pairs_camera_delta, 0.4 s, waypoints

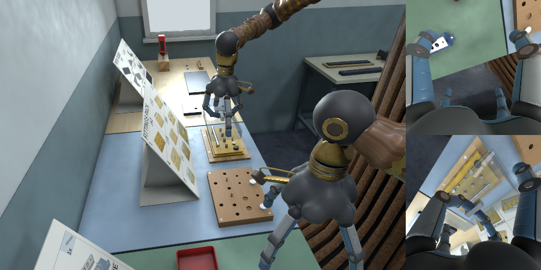R 73 -70 1069, -4 84 55, -99 5 -14, 8, tips 0 -14 162, 116 0 177, 0 14 162, -116 0 177. L 211 208 561, 2 83 56, -52 -47 71, 195, tips 0 110 179, 110 0 179, 0 -110 179, -110 0 179. Base. Camera 672, -2 -83 -56

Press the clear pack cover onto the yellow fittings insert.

R: position x=+15 y=+31 z=+32 rotation rx=+0.1 ry=+0.1 rz=-0.2 grip=-8 thumb thumb_x=+0 thumb_y=+9 thumb_z=-7 index index_x=+0 index_y=+0 index_z=+0 middle middle_x=+0 middle_y=-11 middle_z=-7 ring ring_x=+0 ring_y=+0 ring_z=+0 | L: position x=+0 y=+0 z=+0 | base forward=+0 left=+0 turn_left=+0.0
